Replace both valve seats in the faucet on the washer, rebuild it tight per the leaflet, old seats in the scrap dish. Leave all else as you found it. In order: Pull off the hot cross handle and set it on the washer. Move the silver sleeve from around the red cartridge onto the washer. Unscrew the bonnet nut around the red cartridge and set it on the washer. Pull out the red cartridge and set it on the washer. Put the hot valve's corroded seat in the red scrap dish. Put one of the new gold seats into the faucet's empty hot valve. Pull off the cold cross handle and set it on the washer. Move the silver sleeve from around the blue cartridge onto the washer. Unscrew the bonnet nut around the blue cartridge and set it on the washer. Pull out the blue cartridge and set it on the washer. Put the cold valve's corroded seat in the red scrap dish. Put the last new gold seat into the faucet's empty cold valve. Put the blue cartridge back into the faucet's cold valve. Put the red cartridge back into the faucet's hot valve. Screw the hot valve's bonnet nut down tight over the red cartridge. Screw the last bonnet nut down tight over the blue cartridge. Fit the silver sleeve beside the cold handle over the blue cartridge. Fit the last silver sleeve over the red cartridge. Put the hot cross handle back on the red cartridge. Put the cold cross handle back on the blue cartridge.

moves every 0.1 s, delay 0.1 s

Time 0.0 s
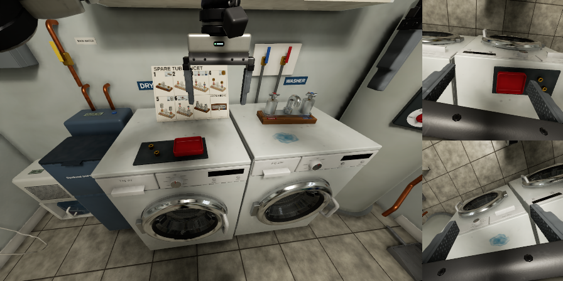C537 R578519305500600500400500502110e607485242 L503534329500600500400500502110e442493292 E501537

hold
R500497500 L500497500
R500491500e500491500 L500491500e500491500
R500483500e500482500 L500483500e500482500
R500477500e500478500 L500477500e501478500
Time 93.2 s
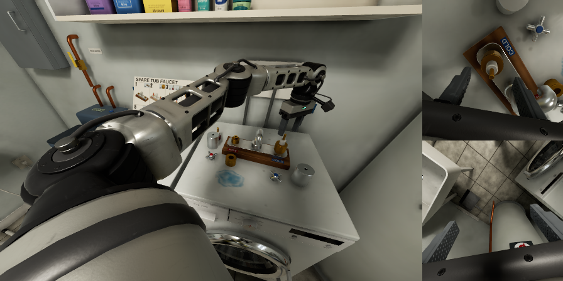C538 R609519210500600500442500581110e576484149 L575583367500600500407500462063e510527335 E555538

hold
hold
hold
L500515500
L500531500
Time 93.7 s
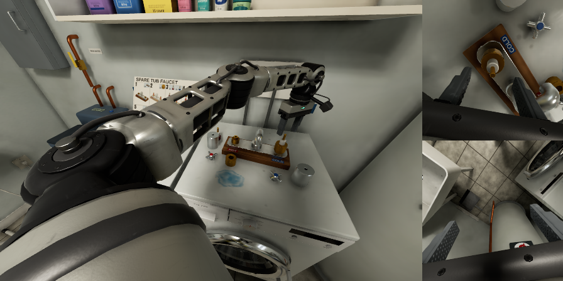C538 R609519210500600500442500581110e576484149 L576583367500600500407500463063e512528334 E555538

L500539500
L500538500
L500527500
L500515500
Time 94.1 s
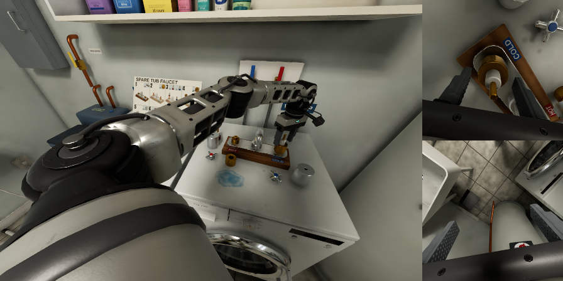C538 R609519210500600500442500581110e576484149 L575598367499600500407499463063e512535334 E555538

L500506500
hold
hold
L500500500500500500460
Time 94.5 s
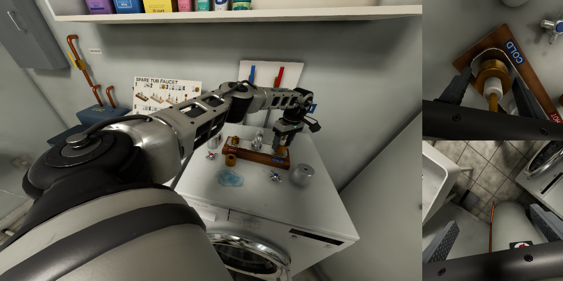C538 R609519210500600500442500581110e576484149 L575603367500600500407500463063e512537334 E555538

L500500500500500500460
L500500500500500500460
L501500500500500499490
L501500500500500499490
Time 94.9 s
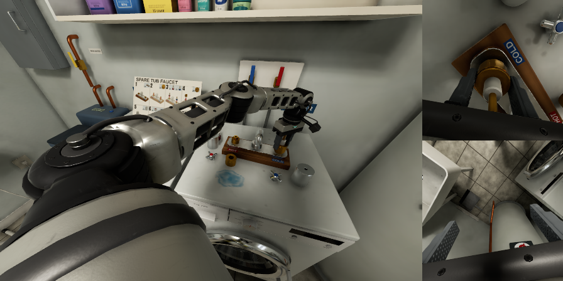C538 R609519210500600500442500581110e576484149 L575603367500600500407499463047e513538334 E555538

L501500500500500500490
hold
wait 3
L501500500500489500500
L501500500500476500500
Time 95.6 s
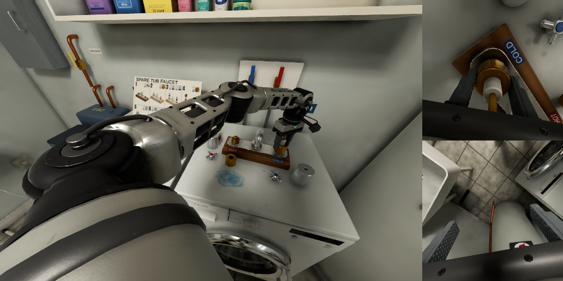C538 R609519210500600500442500581110e576484149 L575603367500600500407500463047e512537334 E555538

L501500500500462500500
L501500500500451500500
L501500500500446500500e502496500
L501500500500445500500
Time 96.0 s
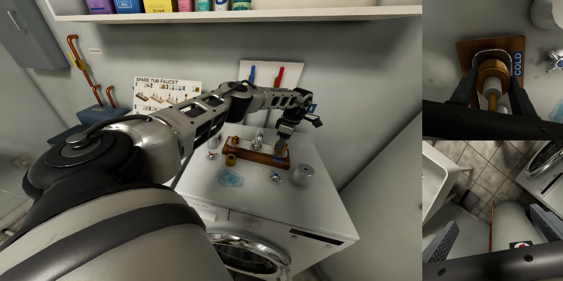C538 R609518210500600500442500581110e576484149 L575602367500600500446500416047e512537334 E555538

L501500500501446500500
L501500500500446500500
L502500501500446500500
L502500501500446500500
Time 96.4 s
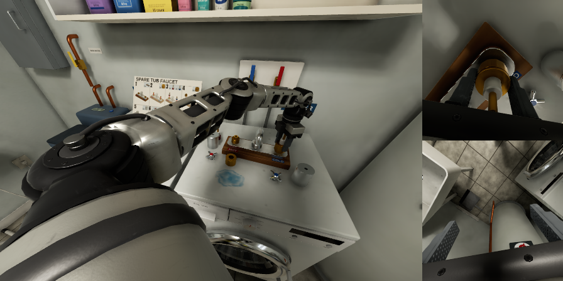C538 R609518210500600500442500581110e576484150 L575602367500600500515500401047e512536335 E555538

L501500501500446500500
L501500501500446501500
L501500501500446501500
L501500501501446500500
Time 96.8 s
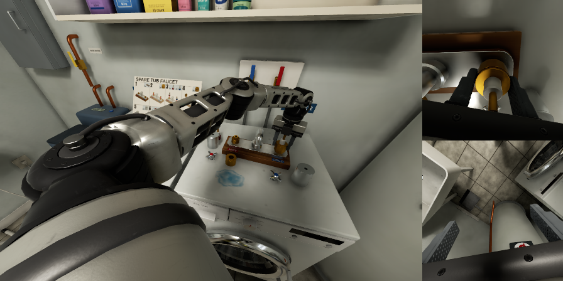C538 R609518210500600500442500581110e576484150 L575602367500600500582500443047e512535334 E555538

L501500501501446500500
L501500501500446501500
L501500502500446501500
L500500501501446501500
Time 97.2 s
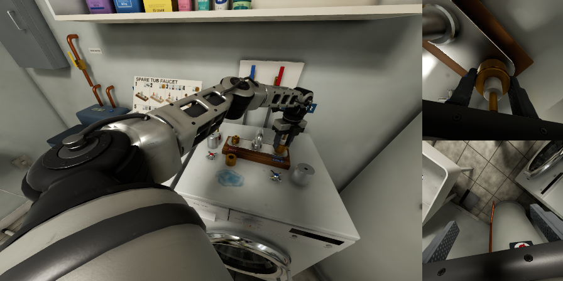C538 R609518210500600500442500581110e576484150 L576602367500600500596500530047e513535334 E555538

L500500501500446501500
L500500501500446501500
Re500499500 L500500501500446501500e504496497
L500500501500450501500
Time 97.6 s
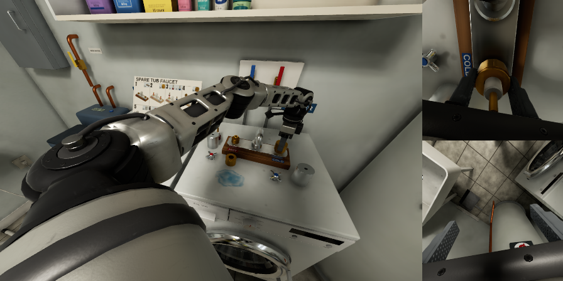C538 R609518210500600500442500581110e576484150 L576602367501600500544500590047e512534334 E555538

L500500501500469501500
L500500501500489501500
hold
hold
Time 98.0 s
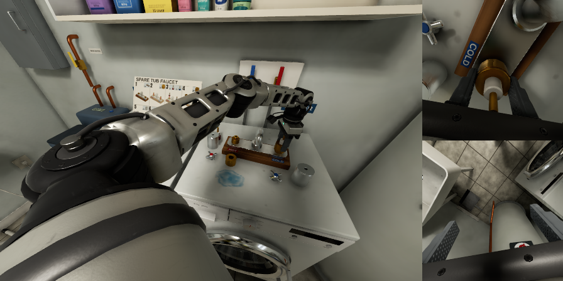C538 R609518210500600500442500581110e576484150 L576602367500600500509500600047e513533334 E555538

L500500500500500500500
hold
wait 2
L500500500500500500511
hold
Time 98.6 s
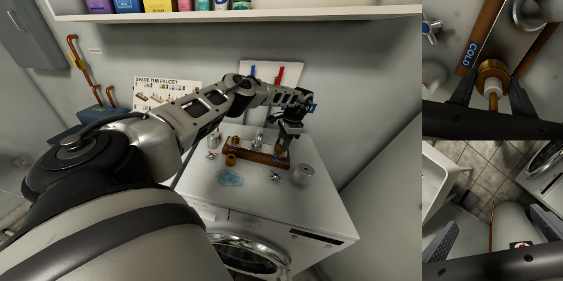C538 R609518210500600500442500581110e576484149 L576602367500600500509500600047e513533334 E555538

hold
hold
L500500500500508500500
L500500500500527501500
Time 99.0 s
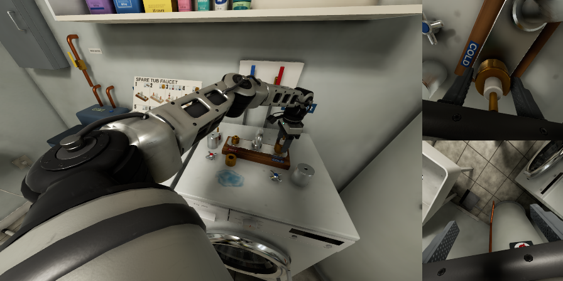C538 R609518210500600500442500581110e576484149 L576602367500600500510500599058e513533334 E555538

L500500500500544501500
L500500500500551500500
L500500501500551500500
L500500500500551500500
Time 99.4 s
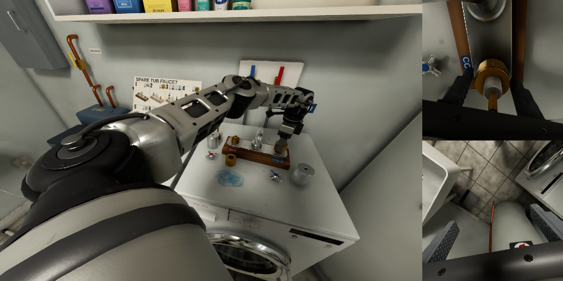C538 R609518210500600500442500581110e576484149 L576602367500600500561500579058e513534334 E555538

L500500500499551500500
L500501500500551500500
L500501500500552500500
L500500500500552500500
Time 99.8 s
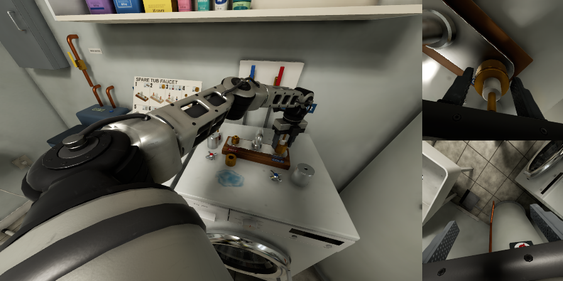C538 R609518210500600500442500581110e576484149 L576602367500600500600500503058e513535334 E555538

L500499500500551500500
L500500500500551499500
L500500500500551499500
L500500500500551500500
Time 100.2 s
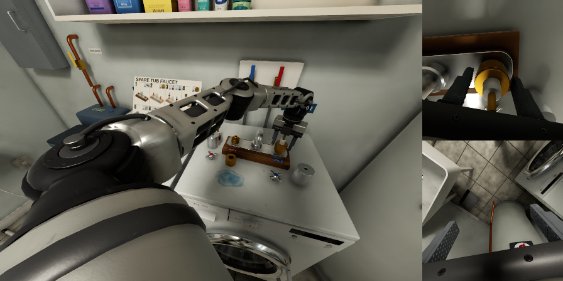C538 R609518210500600500442500581110e576484149 L576602367500600500573500432058e512536334 E555538

L500500500500551500500
L500500500500551500500
L500500501500551500500
L500500500500552500500
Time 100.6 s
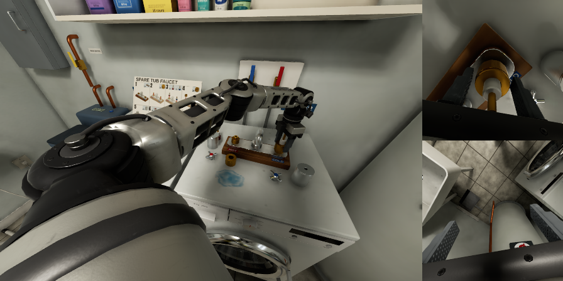C538 R609518210500600500442500581110e576484149 L576602367500600500504500400058e512536334 E555538

L500500500500552500500
L500500500500551500500
L500500500500551500500
L500500500500551500500
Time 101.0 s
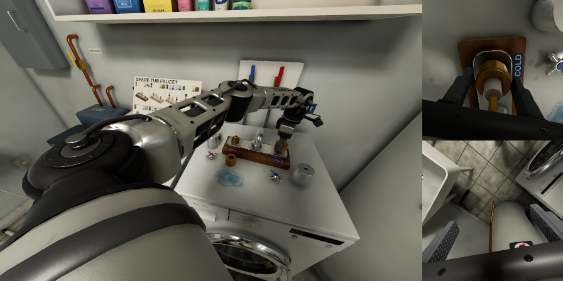C538 R609518210500600500442500581110e576484149 L576602367500600500432500426058e512537334 E555538

L500500500500551500500
L500500500500551500500
L500500500500552500500
L500500500500552500500
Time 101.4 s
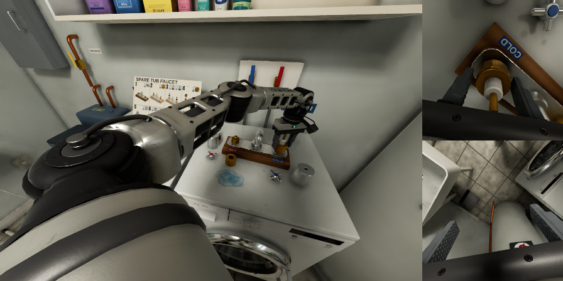C538 R609518210500600500442500581110e576484149 L576602367500600500400500495058e512537335 E555538

L500500500500543500500e502498500
L500501500500523500500
L500500500
hold
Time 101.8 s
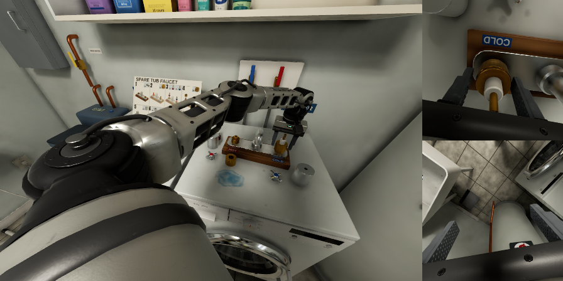C538 R609518210500600500442500581110e576484149 L576602367500600500410500544058e512537334 E555538

L500500500500500500460
L500500500500500500460
L500500500500500500460
L501500500500500500490
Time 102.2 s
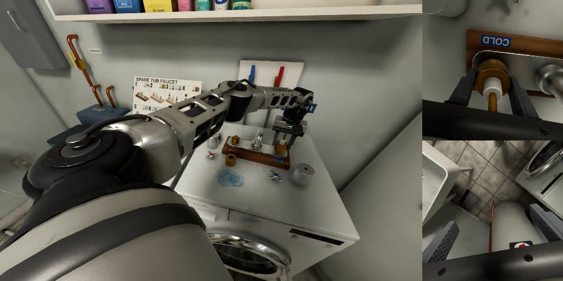C538 R609518210500600500442500581110e576484149 L575602367500600500410500544048e512537335 E555538

L501500500500491500490
L501500500500471500490
L501500500500455500500
L501500500500449500500
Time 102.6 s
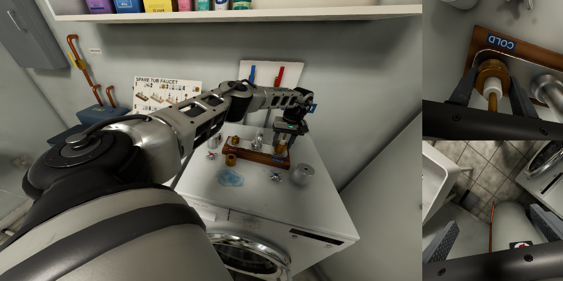C538 R609518210500600500442500581110e576484149 L576602367500600500401500517048e512537334 E555538

L501500500500448500500
L501500500500448500500
L501500500500448500500
L501500500500448500500
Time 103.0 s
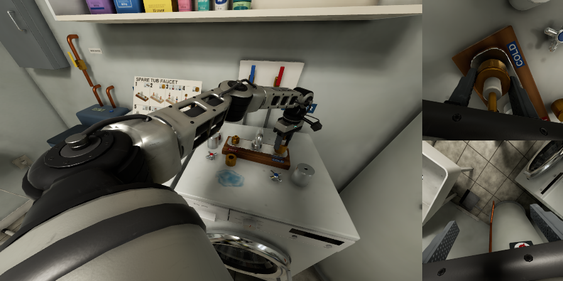C538 R609518210500600500442500581110e576484150 L575602367500600500418500443048e512537334 E555538

L501500500500447500500
L501500500500447500500
L502500500500448500500
L502500500500448500500
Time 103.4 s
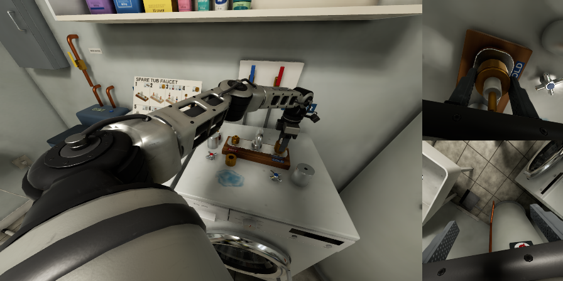C538 R609518210500600500442500581110e576484150 L575602367500600500483500402048e512537335 E555538

L502500500500448500500e503495499
L502500500500448500500
L501500501500447500500
L501500501500447500500
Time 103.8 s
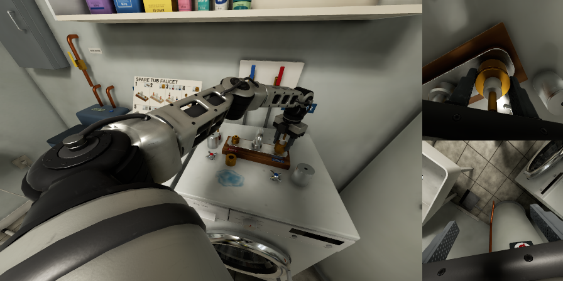C538 R609518210500600500442500581110e576484150 L575602367500600500557500418048e513535334 E555538

L501500501500448500500
L501500501500448500500
L501500501501447500500
L501500501501447500500
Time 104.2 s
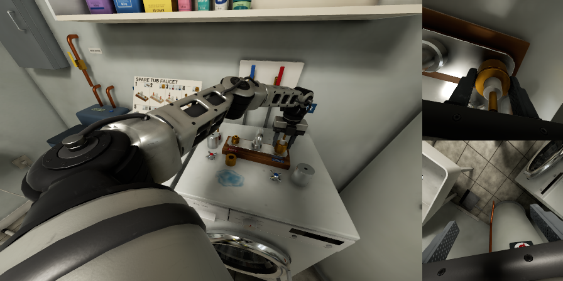C538 R609518210500600500442500581110e576484150 L575602367500600500598500482048e513535334 E555538

L501500501500448500500
L501500501500448500500
L501500501500447501500
L501500501500447501500
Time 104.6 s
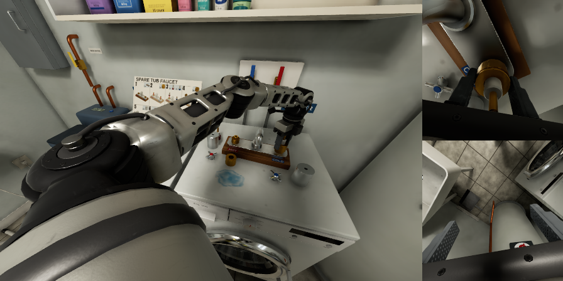C538 R609518210500600500442500581110e576484150 L576602367500600500582500557048e512534334 E555538

L500500501500448500500
L500499501500448500500
L500500501500456500500
L500500501500476500500
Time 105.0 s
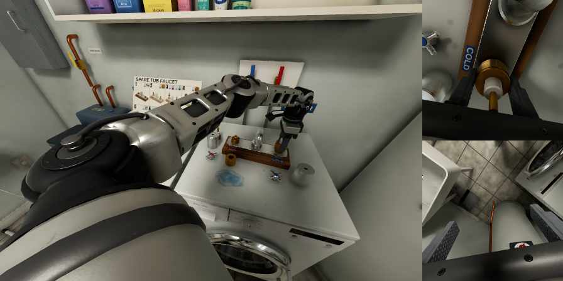C538 R609518210500600500442500581110e576484150 L575602367500600500519500598048e513534334 E555538

hold
hold
L500500500500500500510
hold
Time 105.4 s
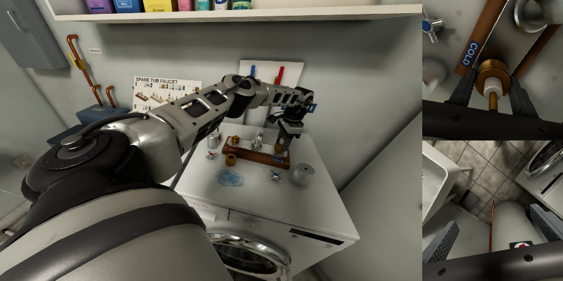C538 R609518210500600500442500581110e576484150 L576602367500600500506500600048e513534334 E555538

hold
hold
L500500500500502500500
L500500500500518500500
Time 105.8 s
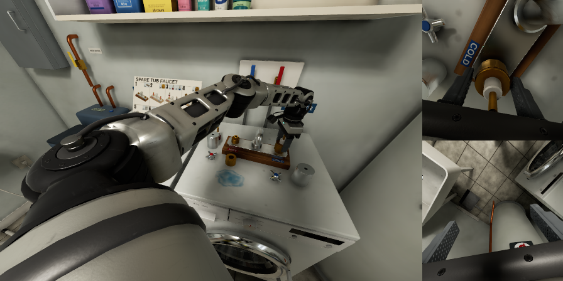C538 R609518210500600500442500581110e576484150 L575602367500600500506500600058e513534334 E555538

L500500500500538500500
L500500500500549500500
L500500500500552500500
L500500500500552500500
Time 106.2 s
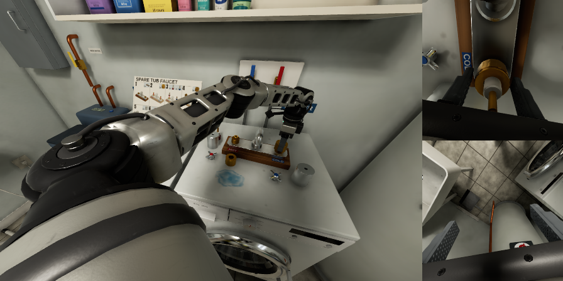C538 R609518210500600500442500581110e576484149 L576601367500600500560500580058e513534334 E555538

L500500500500551500500
L500500500500551500500
L500500500500552500500
L500500501500552500500
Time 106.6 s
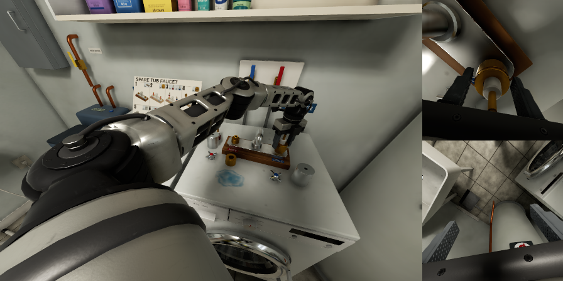C538 R609518210500600500442500581110e576484149 L576601367500600500599500514058e512535334 E555538

L500500501500551500500
L500500500500551500500e500498500
L500500499500552500500
L501500499500552499500
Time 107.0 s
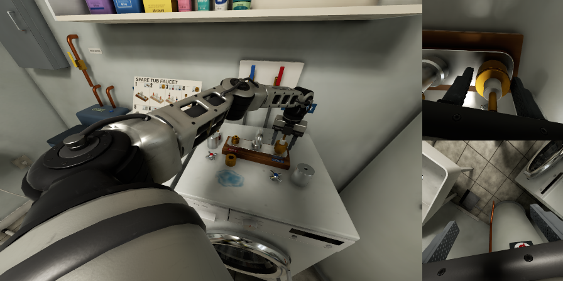C538 R609518210500600500442500581110e576484149 L575602367500600500586500449058e513536334 E555538

L500501500500552500500
L500500501500552500500
L500500500500551500500
L500500500500551500500
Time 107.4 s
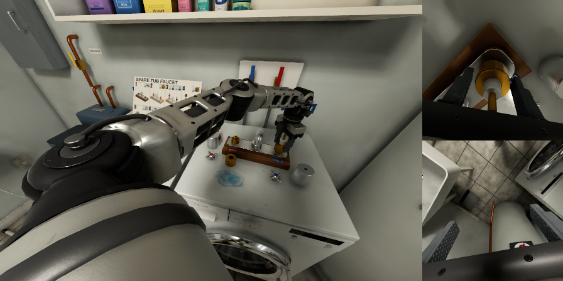C538 R609519210500600500442500581110e576484149 L576602367500600500514500401058e512536334 E555538

L500500500500552500500
L500500500500552500500
L500500500499551500500
L500500500499551500500
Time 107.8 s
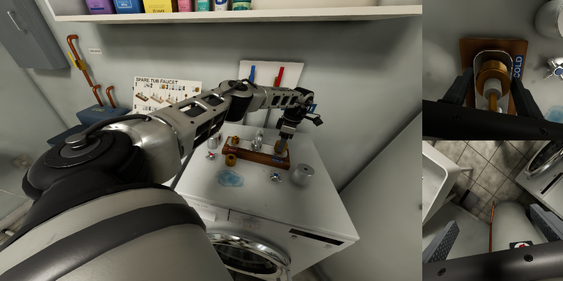C538 R609519210500600500442500581110e576484149 L576602367500600500440500420058e512537334 E555538

L500500500500552500500
L500500500500552500500
L500500500500552500500
L500500500500552499500
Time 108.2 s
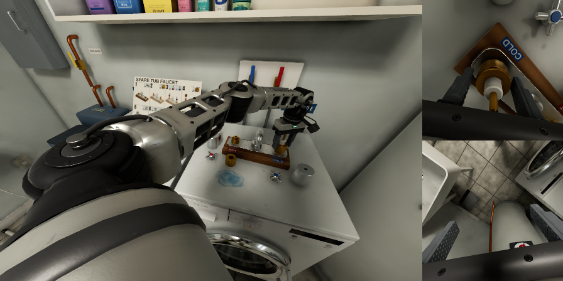C538 R609519210500600500442500581110e576484149 L576602367500600500401500487058e512537334 E555538

L500500500500550500500
L500500500500533500500
L500500500500513500500
hold
